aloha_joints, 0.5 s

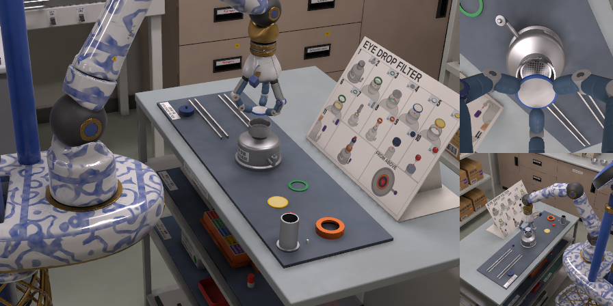R joints -27 24 -2 99 1 57 -101, 479 199 144, 0 0 -100, -59 81 0, 40, tips 0 -28 133, 24 14 132, -24 15 133. Torso joints 488. Base. Camera 103 -1398 949, 16 86 -49, 98 -17 2
[-0.466, 0.423, -0.028, 1.721, 0.013, 0.997, -1.765, 0.28, 0.000, -0.028, 0.133, 0.024, 0.014, 0.132, -0.024, 0.015, 0.133, 0.488, 0.000, 0.000, 0.000]

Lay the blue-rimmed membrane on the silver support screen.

[-0.464, 0.444, -0.027, 1.734, 0.009, 0.962, -1.763, 0.17, 0.000, -0.022, 0.130, 0.017, 0.009, 0.128, -0.017, 0.010, 0.129, 0.488, 0.000, 0.000, 0.000]
